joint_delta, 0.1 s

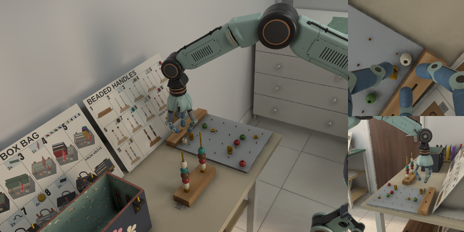R joints 0 49 63 0 61 13, 622 2 890, -2 1 -100, 98 -22 -2, 31, tips 0 -27 147, 19 11 147, -19 11 147. Torso joints 270. Base. Camera 232 906 1610, 35 -75 -56, -93 -36 -10

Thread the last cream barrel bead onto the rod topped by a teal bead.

R501505504500488499486t500503499i497498499m503498499
